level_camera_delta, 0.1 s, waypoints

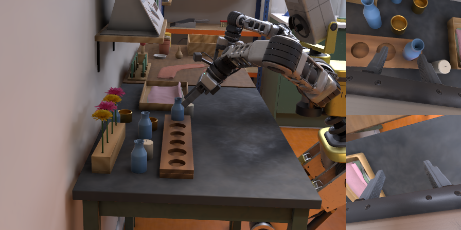R 239 440 1895, -17 99 1, 98 17 -2, 80. L 63 445 1411, -66 74 11, 16 0 99, 61. Base. Camera 1352, 1 33 94, 100 -3 0

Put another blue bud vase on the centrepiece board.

R500500500499500501500 L483497468501500500501
